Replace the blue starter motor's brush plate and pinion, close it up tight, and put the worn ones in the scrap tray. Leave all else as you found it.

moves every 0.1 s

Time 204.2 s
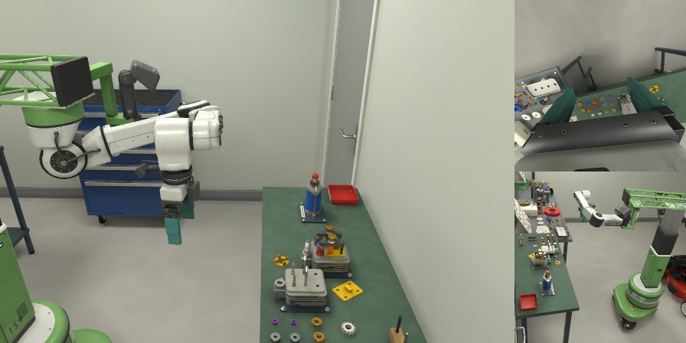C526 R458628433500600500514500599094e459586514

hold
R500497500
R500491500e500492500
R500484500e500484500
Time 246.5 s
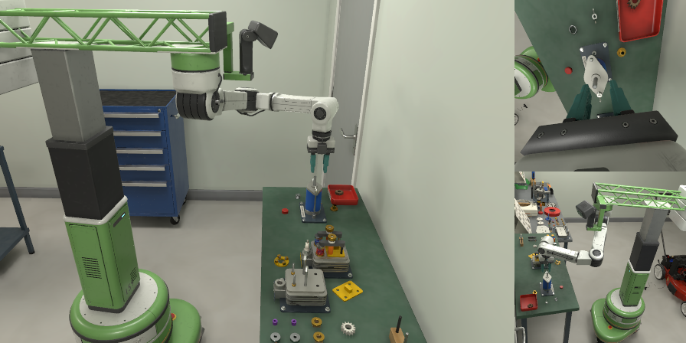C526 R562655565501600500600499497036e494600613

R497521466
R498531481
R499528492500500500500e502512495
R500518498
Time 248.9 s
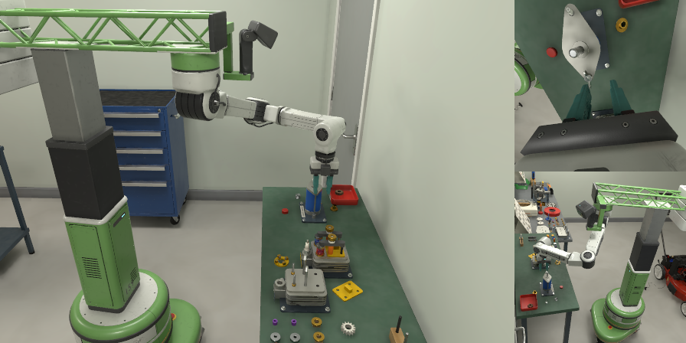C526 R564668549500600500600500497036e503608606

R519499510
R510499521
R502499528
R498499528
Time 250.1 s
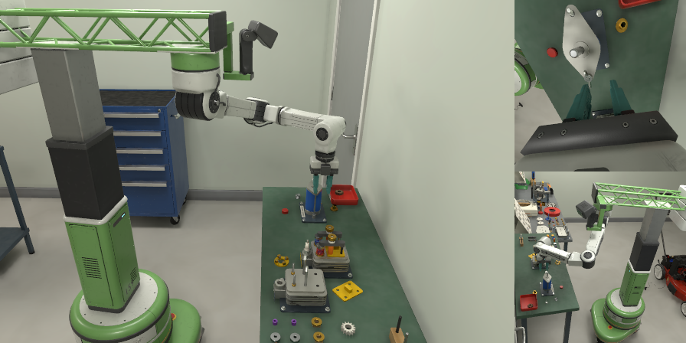C526 R564667549500600500600500497036e503608606

R519500509
R510499521
R502499528
R498499528
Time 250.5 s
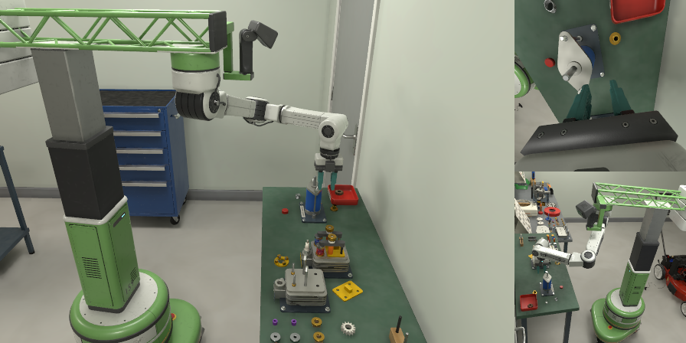C526 R568667558500600500600500497036e502607607

R487499518
R478499505e482498510
R481500490
R489500479
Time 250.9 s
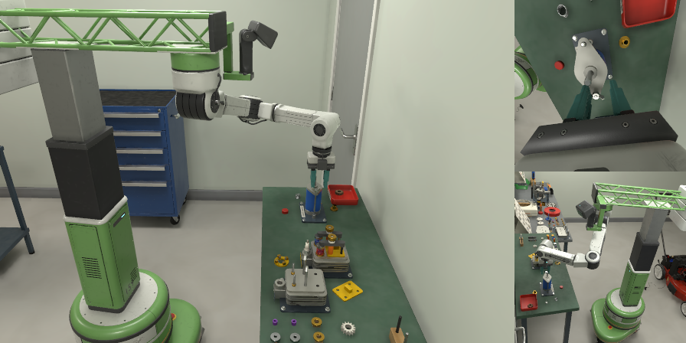C526 R561667558501600500600499497036e496606610

R497500472
R502500472
R513499482
R522499495
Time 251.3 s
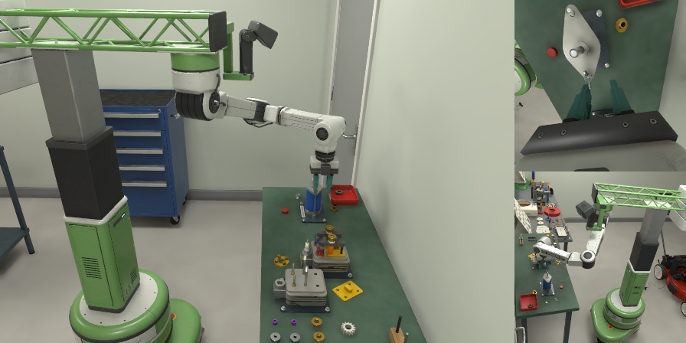C526 R564667549500600500600500497036e503608606

R519499509
R510499521
R502499528
R498499528e485494511
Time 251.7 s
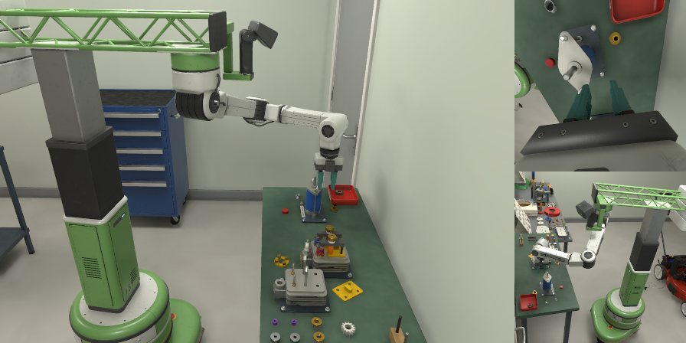C526 R568667558500600500600500497036e502607607

R487500518e483495511
R478500505
R481500490
R489500479
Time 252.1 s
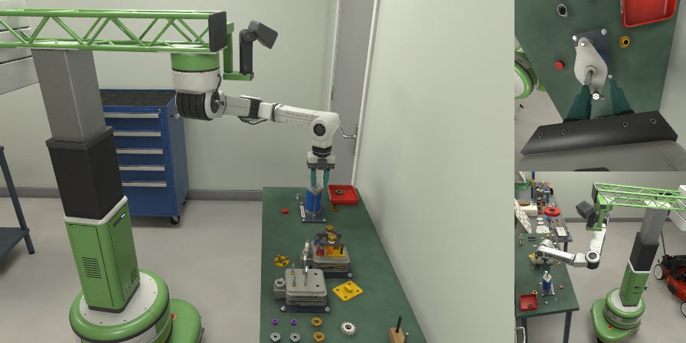C526 R561667558501600500600499497036e496606610

R497500472
R501499472
R508499483
R511499494500498500500
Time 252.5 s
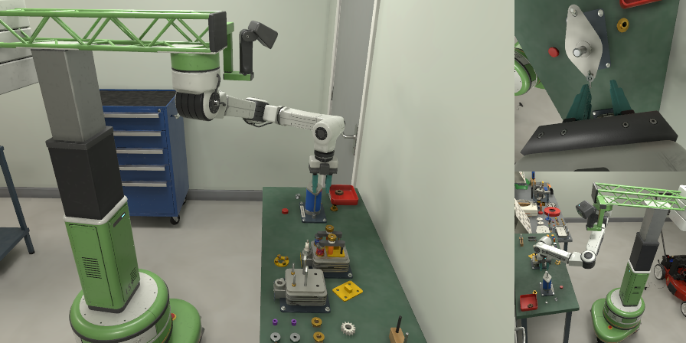C526 R563667549500600500600500497036e502608607

R501500503500486500500
R489502509500474500482
R486505514500467500500
R490507514500468500464e481510505
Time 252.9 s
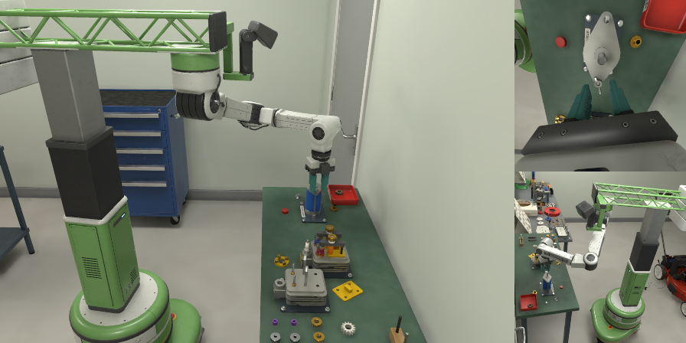C526 R560668553500600500594500534030e498611607

R495505509500480500500
hold
hold
hold
hold
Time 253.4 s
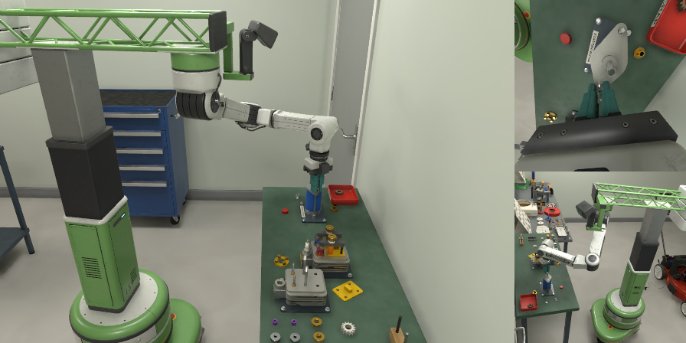C526 R559669555500600500589500545013e495612608

hold
hold
R500491500
R498483500
R491486495500504500500
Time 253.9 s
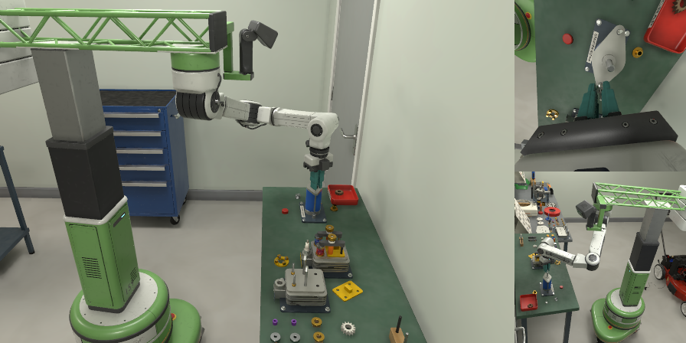C526 R558665555500600500590500544013e496611609

R483496488500508500500
R474512482500512500500
R467526478500514500500
R466535477500515500500
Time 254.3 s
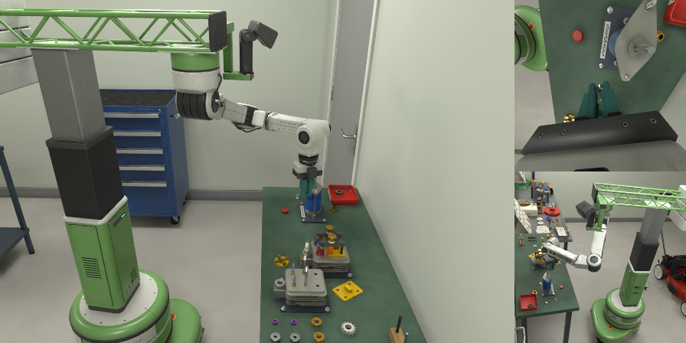C526 R547672547501600500596499527013e492614609

R469540479500514500500
R475545483500512500500
R481547487500510500500
R488544492500508500500
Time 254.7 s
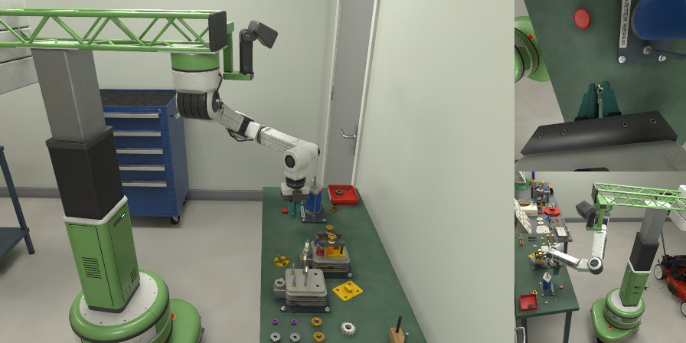C526 R537691540501600500599499510013e487623606

R494537496500506500500
R498524499
R499512500500501500510
R500504500500500500509
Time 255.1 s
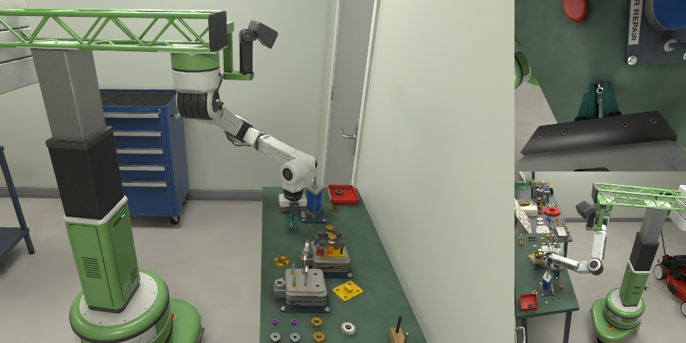C526 R536700540500600500600499506013e486626604

hold
hold
hold
hold
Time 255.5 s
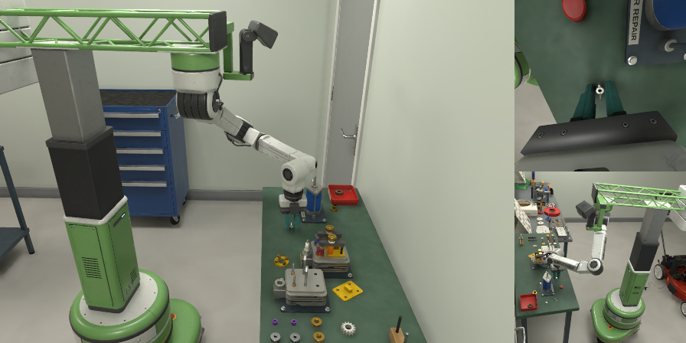C526 R536700540501600500600499506022e486627604

hold
hold
R500489500
R500477500
R501464502500501500500
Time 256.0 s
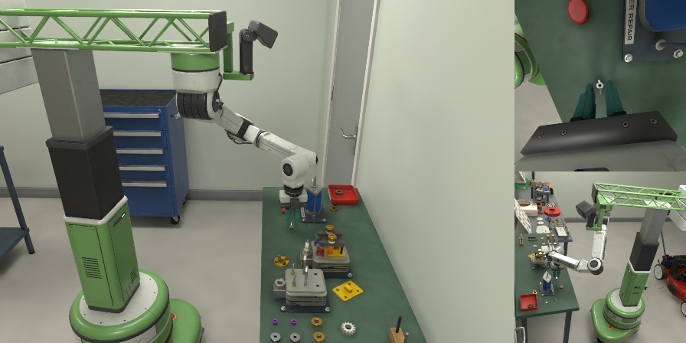C526 R536694540501600500600499506022e486625605

R503456504500502500540
R507453508500502500540
R511454512500502500540
R515456517500502501540
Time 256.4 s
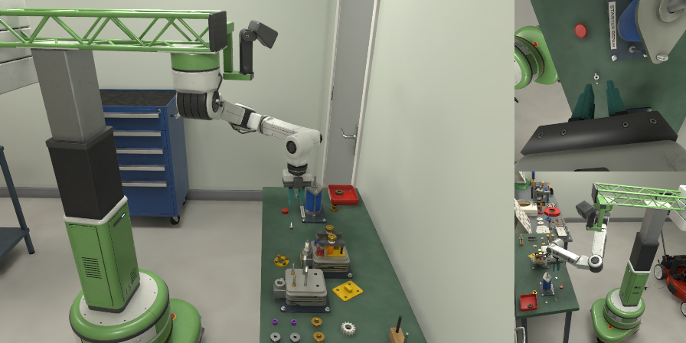C526 R540674544501600500600499503030e489615609

R517458521500502501540
R520461524500502500540
R522465526500501500533e503472509
R525470529500501500500
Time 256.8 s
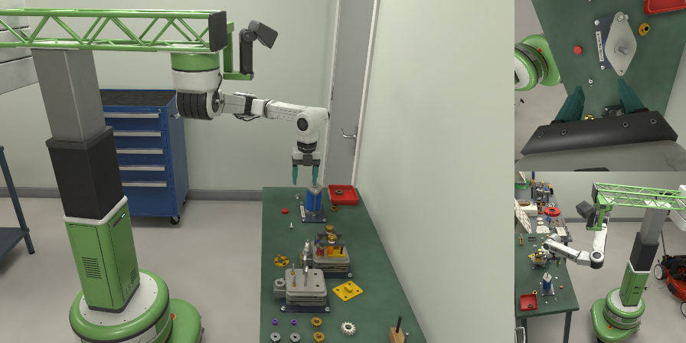C526 R548658554500600500600500501066e491604613

R527477531500502500500
R524494528500503500500
R520513523
R513531515500502500500
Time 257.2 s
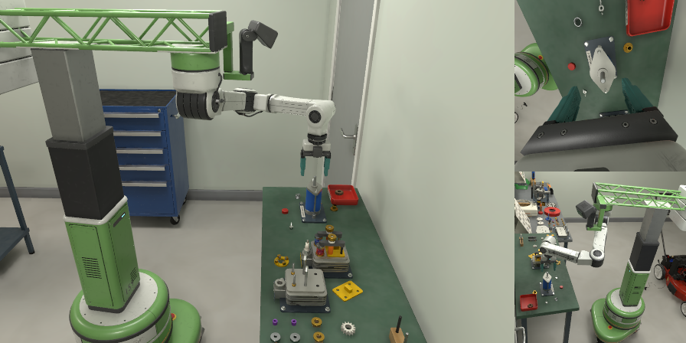C526 R558659565500600500600500498076e492600614

R507541508
R502541503
R500533501500500499488
R500524500e499509497
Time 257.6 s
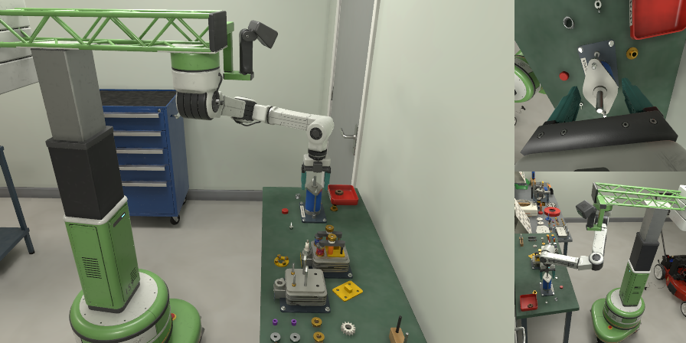C526 R559674567500600500600500497076e490608612

R500517500
R500508499
hold
R500500500
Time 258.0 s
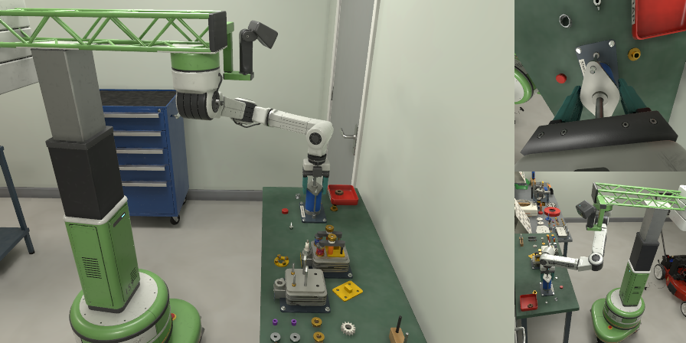C526 R559678567500600500600500497064e490610612

R500500500500500500460
R499500500500500500460
R500499500500500500490
R500499500500500500490
R500499500500500500490
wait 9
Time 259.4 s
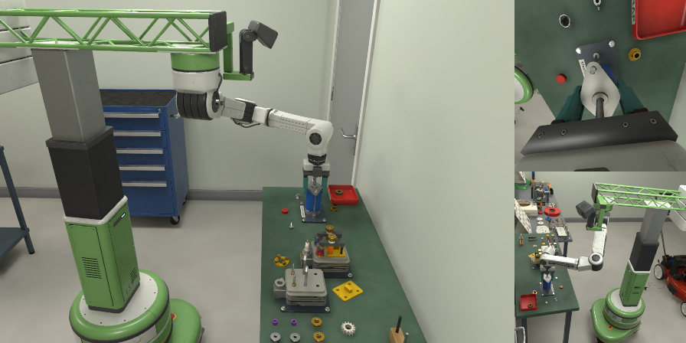C526 R559678567500600500600500497060e490610612

R500485500
R500470500
R500457500
R500451500
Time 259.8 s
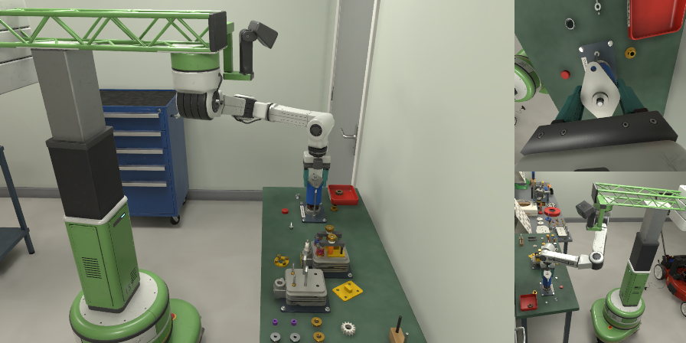C526 R559667567500600500600500497060e491605613

R500449500
R499450500e505472505
R500452500e504473505
R502456498e507476502
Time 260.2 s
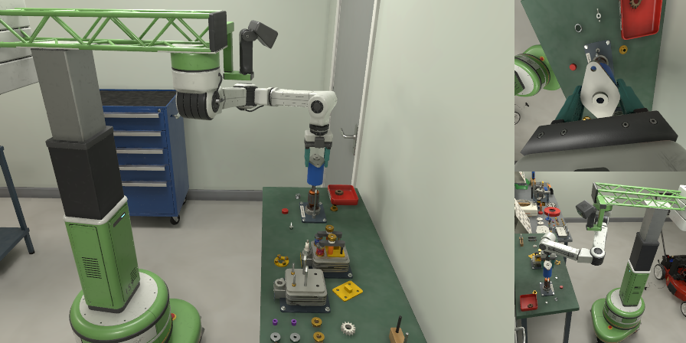C526 R559647567500600500600500497060e492594615

R509471492e516483496
R519488485e524490491
R529507478
R536518472
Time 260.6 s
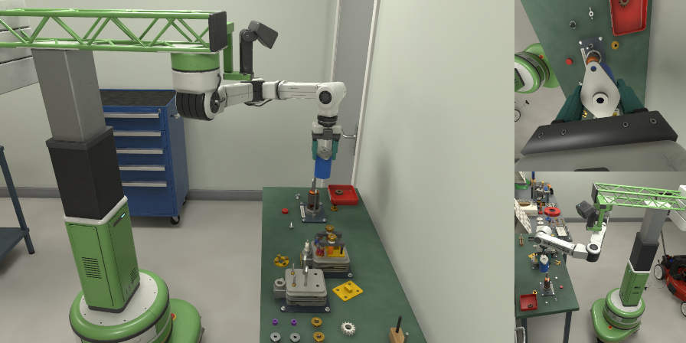C526 R567641561500600500600500497060e502590612

R537528471
R534533473
R529540478
R523546482e519522478
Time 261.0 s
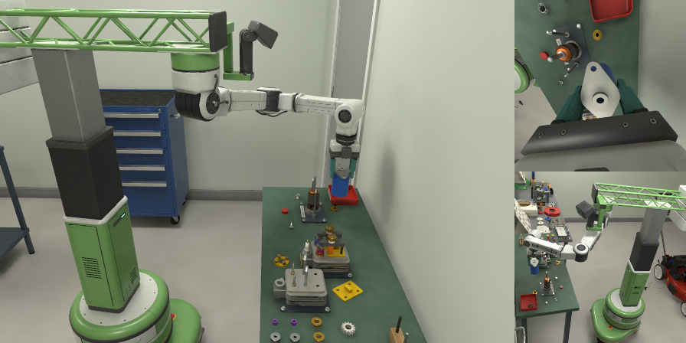C526 R581655550500600500600500497060e516597601

R516551488e512523482
R510552492e506524485
R505547496e501523489
R501538499e499519492
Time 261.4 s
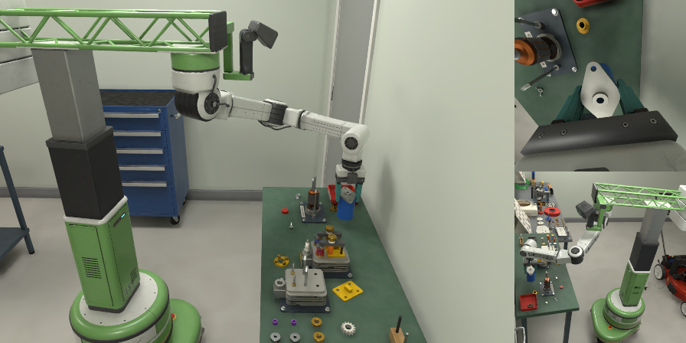C526 R586676546500600500600500497060e519607594

R499524500
R499513500500500500510
R500505500500500500509
hold
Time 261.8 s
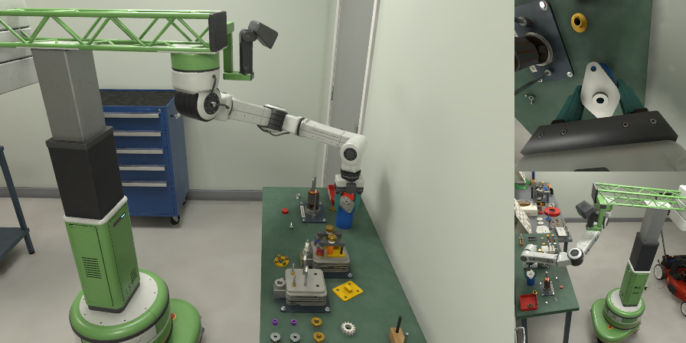C526 R586684546500600500600500497060e519611592

hold
hold
hold
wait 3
R500493500
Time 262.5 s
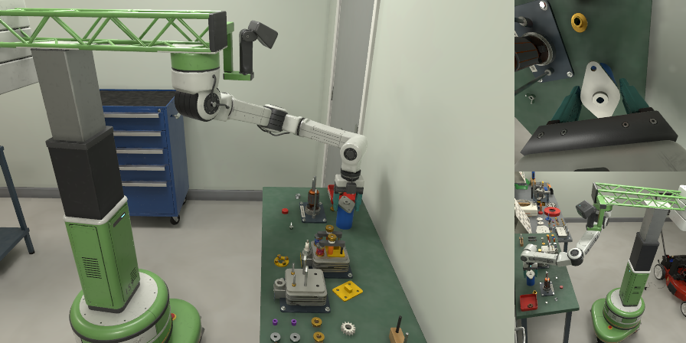C526 R586684546500600500600500497069e519611592

R500485500
R500478500
R498472501500500500460
R490464507
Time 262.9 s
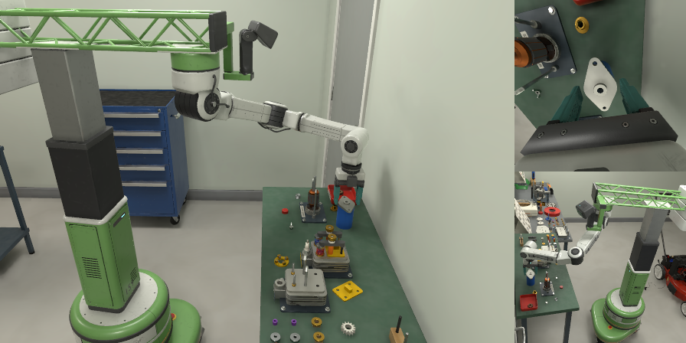C526 R586675546500600500600500497069e519607594

R481459515e485478522
R472464523e475480528
R465472527e468484529
R460478530e461489529
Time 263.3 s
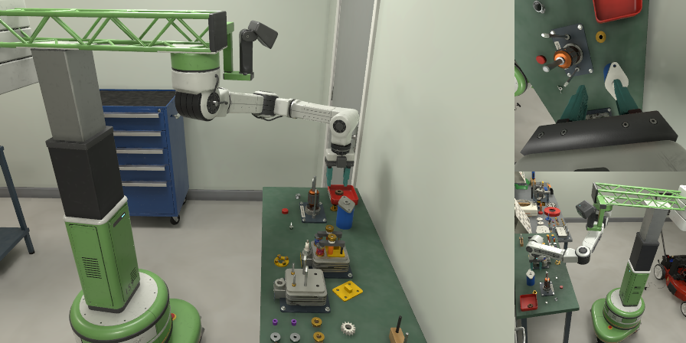C526 R575660554501600500600499497044e509599605

R459484531
R465495527
R473506520
R485516511
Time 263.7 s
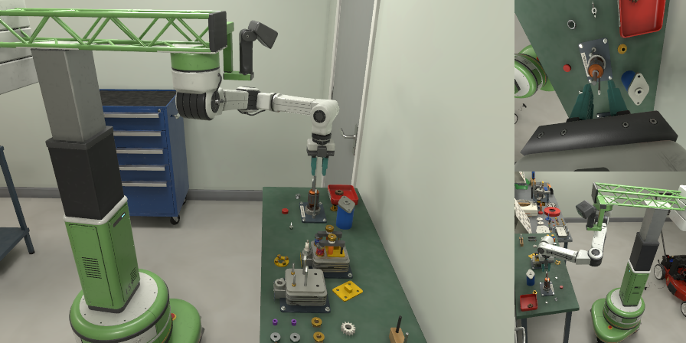C526 R560658566501600500600499497029e493599614

R495521504500500500485
R500520500
R500514499
R500506500
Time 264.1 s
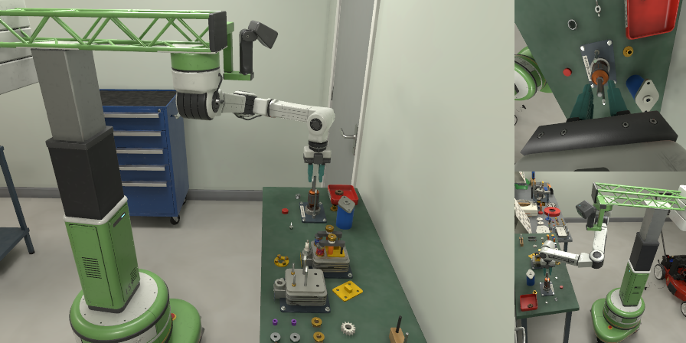C526 R559665567500600500600500497028e491603614

R500502500
hold
R500500500500500500486
R500499500
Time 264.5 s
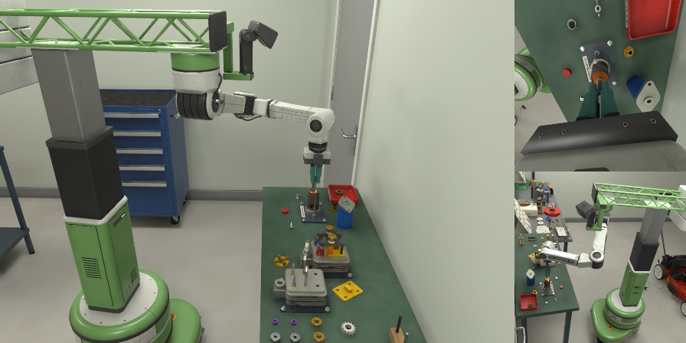C526 R559666567500600500600500497010e491603614

hold
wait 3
R500492500
R500484500
R500474500
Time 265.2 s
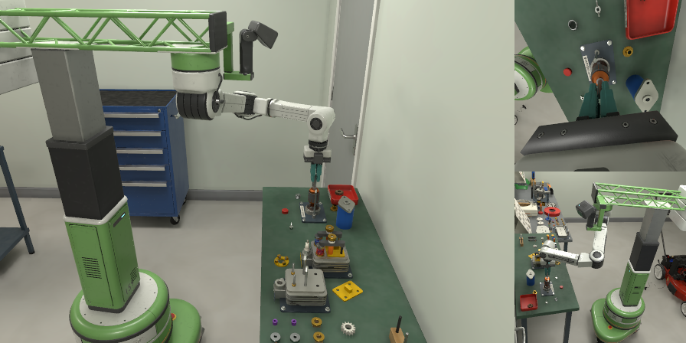C526 R559663567500600500600500497009e491602614

R501467499e505481503
R505460496e510476502
R510458491e517476498
R519463484e527478492
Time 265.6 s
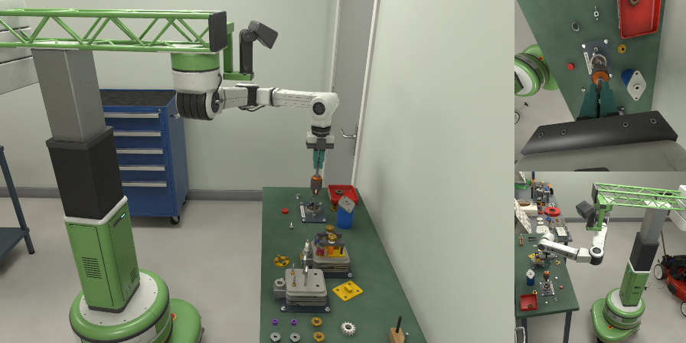C526 R561648565500600500600500497009e495593614

R527470479
R533478475e537493481
R535484473e539499476
R535491472e538498474
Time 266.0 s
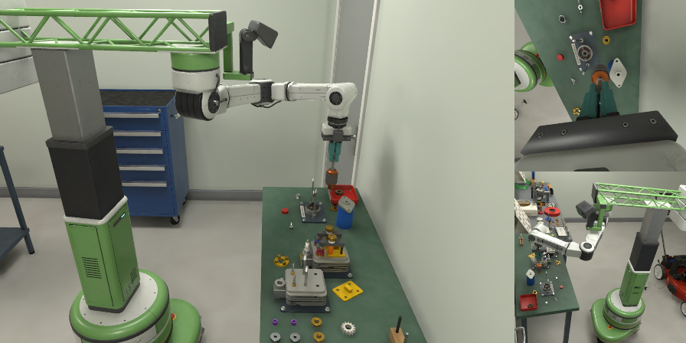C526 R574638555500600500600500497009e511589607

R534496473e534495475
R526502480
R516507488
R507506495
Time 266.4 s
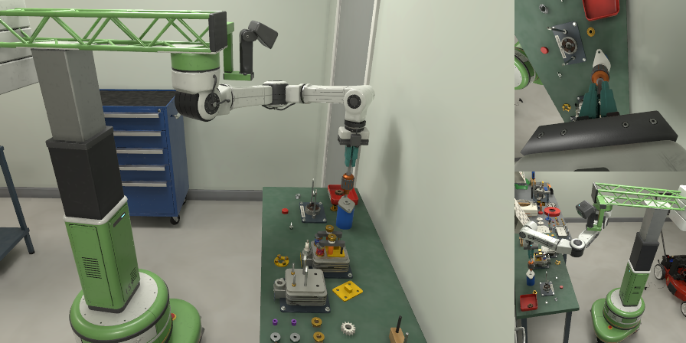C526 R586639546500600500600500497009e521589598

hold
hold
hold
hold
R499503500
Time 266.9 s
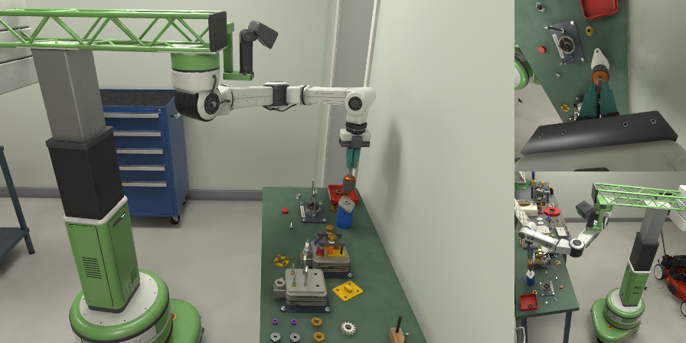C526 R586640546501600500600499497009e522589597

R500507500
R500508500
R500507500
R499508500
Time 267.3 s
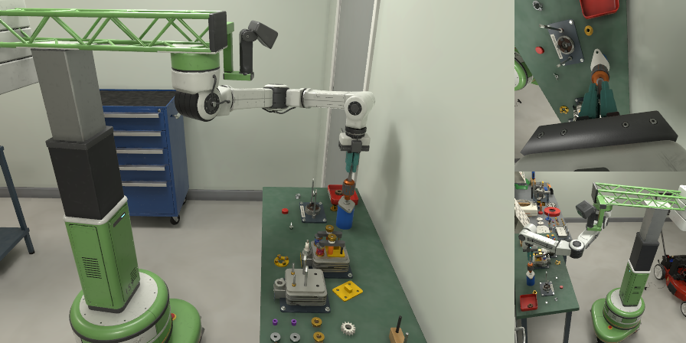C526 R586645546500600500600499497009e522592597

R499509500
R500505500
hold
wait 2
R499500500500501500511
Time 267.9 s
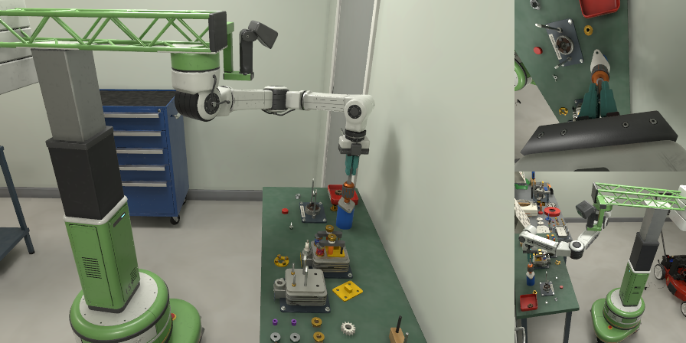C526 R586647546500600500600500497009e521593597

hold
hold
hold
hold
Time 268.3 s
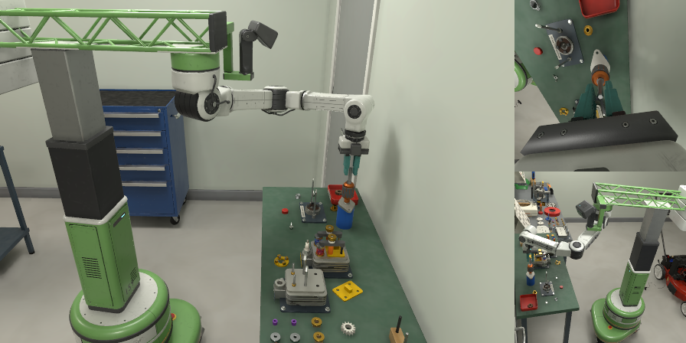C526 R586647546500600500600500496020e521593597

hold
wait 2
R500485500
R499471501500500500540e502482502
R493472506
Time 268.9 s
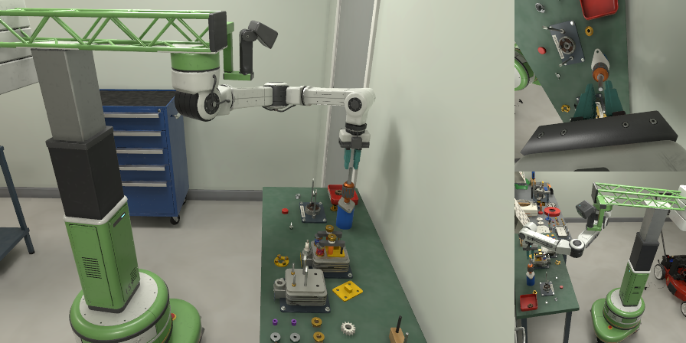C526 R586639546501600500600499496020e522590598

R484485513
R474505521
R468522526
R467533528
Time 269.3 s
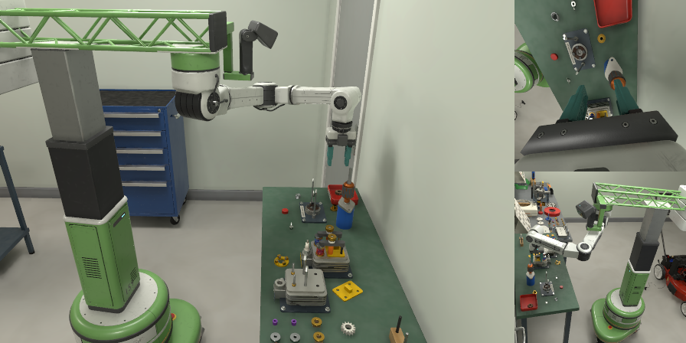C526 R574644556501600500600499496054e512592605

R468537527e462520519
R471542524e464520515
R475546520
R481549516
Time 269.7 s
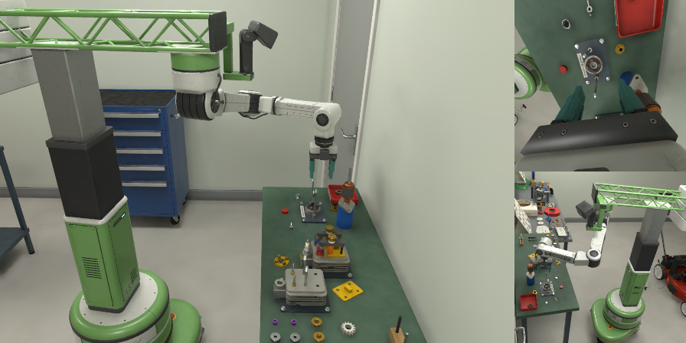C526 R563662565500600499600500496060e496601612

R485551512
R490553508
R494552505e492522494
R497542502
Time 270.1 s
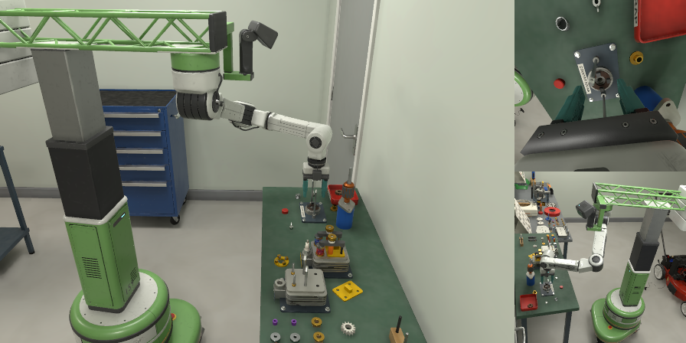C526 R559684568500600500600500496060e489613611

R499530501501500500490
R500520500
R500513499
R500506500
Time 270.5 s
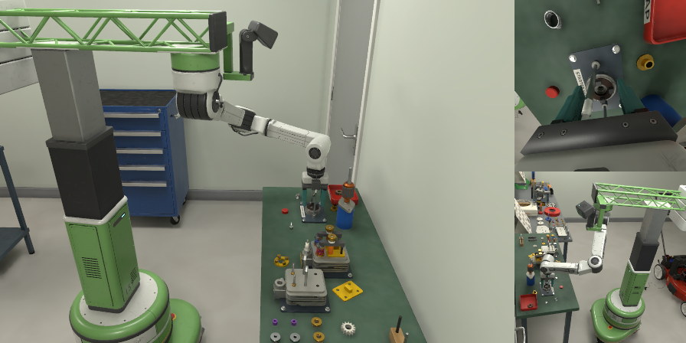C526 R559692568500600500600500496060e489617609

hold
hold
hold
hold
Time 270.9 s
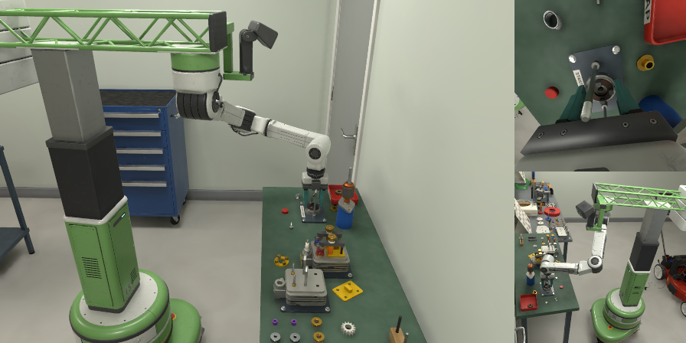C526 R559693568500600500600500496050e489617609

R499500500500500500460
R499500500500500500460
R500500500500499500490
R500500500500500500490
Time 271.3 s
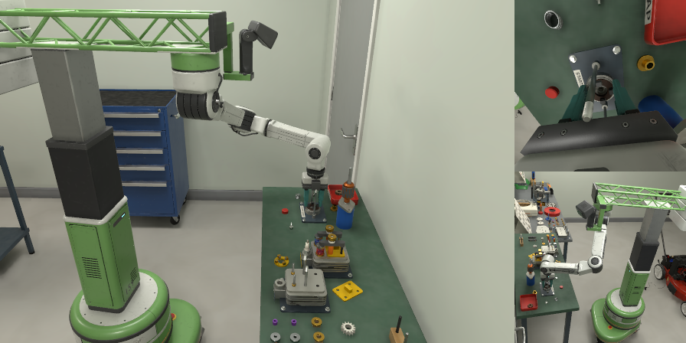C526 R559693568500600500600500496045e489617609

R500500500500500500490
hold
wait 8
R500487500
R500472500
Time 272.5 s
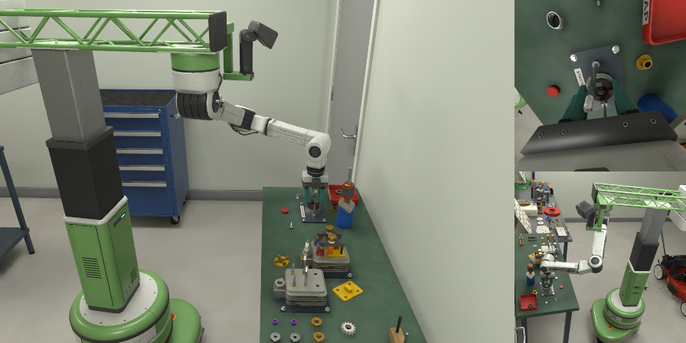C526 R559689569500600500600500496045e489617609

R500457500
R501450500
R504447503
R509450506e508472507
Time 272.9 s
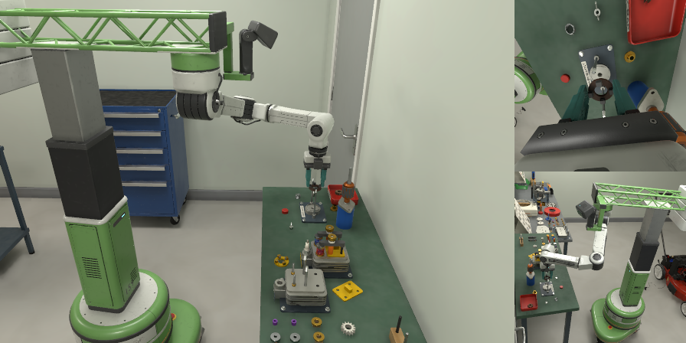C526 R561668569500600500600500496045e490607613

R520465514e513476503
R530483521
R536505525
R537521526
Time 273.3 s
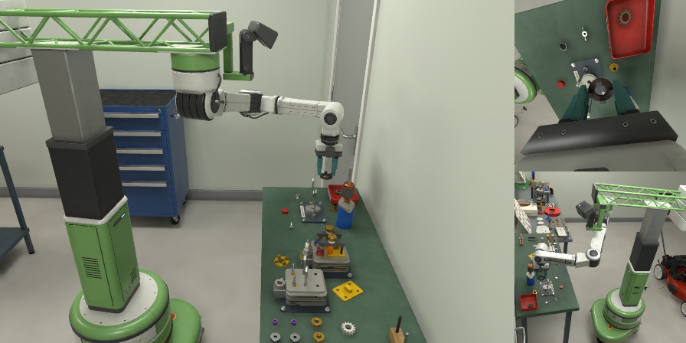C526 R573664578499600500600501496045e497601612

R536531526
R535534525
R534536524
R531537523
